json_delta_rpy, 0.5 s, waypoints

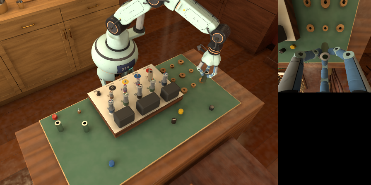R 539 207 168, 0 0 -100, 50 87 0, 19, tips 0 -16 145, 16 10 145, -15 9 145. Base. Camera 1014 -583 999, -52 38 -77, 57 82 3

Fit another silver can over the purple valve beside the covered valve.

{"arm": {"position": {"x": -96.8, "y": -153.8, "z": 67.9}, "rotation": {"roll": -0.2, "pitch": 0.3, "yaw": 0.0}, "grip": 0.21, "thumb": {"thumb_x": 0.0, "thumb_y": 32.3, "thumb_z": -22.4}, "index": {"index_x": -37.9, "index_y": -23.0, "index_z": -35.5}, "middle": {"middle_x": 38.1, "middle_y": -23.0, "middle_z": -36.6}}, "base": {"forward": -0.1, "left": 0.0, "turn_left": 0.0}}
